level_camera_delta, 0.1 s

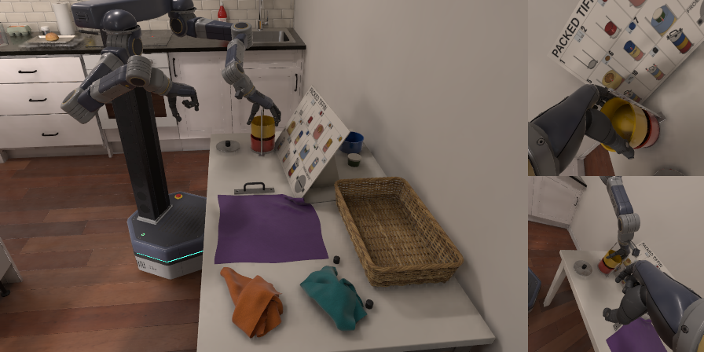R -258 504 1146, 14 98 15, 69 -21 69, 38, tips 15 10 124, 15 84 126, 6 44 74, -10 40 66, -21 39 59. L 2 643 1357, 2 99 11, -100 1 3, 96, tips 15 15 122, 21 -99 125, 4 -100 126, -12 -97 122, -28 -94 108. Base. Camera 1604, 0 55 83, 100 0 0

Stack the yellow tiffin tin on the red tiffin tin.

R500500500500500500499t500500500i500500500m500500500r500500499l500500500 L499501498500500500488t499479505i500507501m500512500r501503500l500500500 B500500500
